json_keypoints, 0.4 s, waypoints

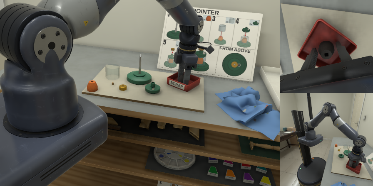R 650 -67 28, 0 0 -100, -71 -71 0, 50. Base. Camera -215 -417 451, 74 47 -47, 56 -83 5
{"arm": {"points": [650.3, -66.8, 147.5, 674.9, -41.8, 27.5, 625.2, -91.5, 27.6]}, "base": [0.0, 0.0, 0.000]}

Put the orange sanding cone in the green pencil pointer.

{"arm": {"points": [646.0, -61.6, 231.0, 670.6, -36.5, 111.0, 620.8, -86.3, 111.1]}, "base": [0.1, 0.0, 0.000]}
